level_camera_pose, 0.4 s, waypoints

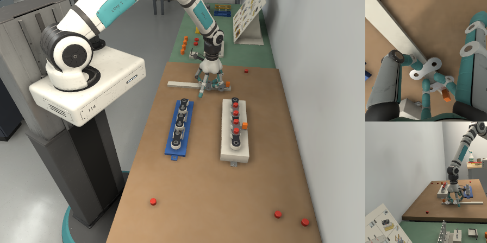R 129 751 1054, 0 100 0, 99 0 -13, 34, tips 0 -25 132, 111 -36 131, 15 20 133, -14 20 133, -112 -37 130. Base. Camera 1620, 0 69 72, 100 0 0
R532688513500600500599500487034t500500500i500500500m500500500r500500500l500500500 B500500500

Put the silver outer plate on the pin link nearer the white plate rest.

R532690514500600500599500487034t500501500i503499497r500499500
